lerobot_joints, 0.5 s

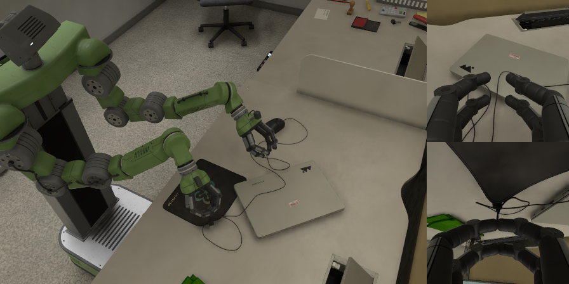R joints -28 20 70 33 4 -115 -9, 679 -41 89, 61 -31 -73, 45 89 0, 0, tips 18 -6 132, 18 5 132, -18 5 132, -18 -6 132. L joints 14 11 84 24 50 -84 86, 746 261 120, 79 -23 -58, -28 -96 0, 20, tips 18 18 146, 18 -18 147, -18 -18 146, -18 19 147. Torso joints 525. Camera 1016 -528 1075, -36 57 -74, 87 48 -5
{"right_j1.pos": -27.7, "right_j2.pos": 19.7, "right_j3.pos": 70.3, "right_j4.pos": 32.9, "right_j5.pos": 4.1, "right_j6.pos": -114.6, "right_j7.pos": -8.8, "right_grip.pos": 0, "right_thumb_x.pos": 18.4, "right_thumb_y.pos": -6.1, "right_thumb_z.pos": 131.9, "right_index_x.pos": 18.4, "right_index_y.pos": 5.5, "right_index_z.pos": 132.1, "right_middle_x.pos": -18.4, "right_middle_y.pos": 5.4, "right_middle_z.pos": 132.2, "right_ring_x.pos": -18.4, "right_ring_y.pos": -5.5, "right_ring_z.pos": 132.4, "left_j1.pos": 14.4, "left_j2.pos": 11.5, "left_j3.pos": 83.8, "left_j4.pos": 24.2, "left_j5.pos": 50.3, "left_j6.pos": -83.7, "left_j7.pos": 85.9, "left_grip.pos": 16, "left_thumb_x.pos": 18.4, "left_thumb_y.pos": 18.2, "left_thumb_z.pos": 146.4, "left_index_x.pos": 18.4, "left_index_y.pos": -18.0, "left_index_z.pos": 146.8, "left_middle_x.pos": -18.4, "left_middle_y.pos": -18.4, "left_middle_z.pos": 146.5, "left_ring_x.pos": -18.4, "left_ring_y.pos": 18.7, "left_ring_z.pos": 147.0, "t1.pos": 525.4}

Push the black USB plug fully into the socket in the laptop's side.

{"right_j1.pos": -29.2, "right_j2.pos": 26.1, "right_j3.pos": 69.4, "right_j4.pos": 24.0, "right_j5.pos": 3.5, "right_j6.pos": -129.5, "right_j7.pos": 17.6, "right_grip.pos": 0, "right_thumb_x.pos": 18.4, "right_thumb_y.pos": 0.1, "right_thumb_z.pos": 127.7, "right_index_x.pos": 18.4, "right_index_y.pos": -4.1, "right_index_z.pos": 126.4, "right_middle_x.pos": -18.4, "right_middle_y.pos": -4.1, "right_middle_z.pos": 126.5, "right_ring_x.pos": -18.4, "right_ring_y.pos": 4.1, "right_ring_z.pos": 126.7, "left_j1.pos": 14.4, "left_j2.pos": 11.5, "left_j3.pos": 83.8, "left_j4.pos": 24.2, "left_j5.pos": 50.3, "left_j6.pos": -83.7, "left_j7.pos": 85.9, "left_grip.pos": 16, "left_thumb_x.pos": 18.4, "left_thumb_y.pos": 18.1, "left_thumb_z.pos": 146.4, "left_index_x.pos": 18.4, "left_index_y.pos": -18.5, "left_index_z.pos": 146.1, "left_middle_x.pos": -18.4, "left_middle_y.pos": -18.5, "left_middle_z.pos": 146.1, "left_ring_x.pos": -18.4, "left_ring_y.pos": 19.0, "left_ring_z.pos": 147.0, "t1.pos": 525.4}
